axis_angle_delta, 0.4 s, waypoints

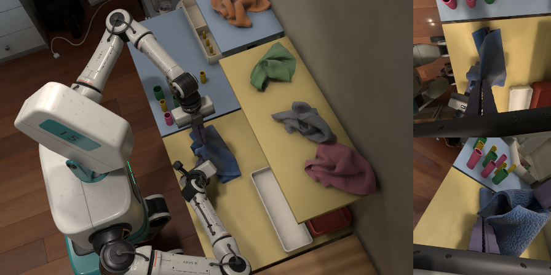R 383 110 28, 32 69 -65, 88 3 47, 2. L 389 111 164, 1 -22 -98, 100 7 0, 4. Base. Camera 267 -600 1515, 9 46 -88, 93 -35 -9

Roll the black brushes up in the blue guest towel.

right position: 0.0 0.0 0.0; gripper: 0.6
left position: -0.8 0.0 0.7; rotation: 0.38 0.92 0.00 2.1; gripper: 0.5
base: 0.0 0.0 0.0
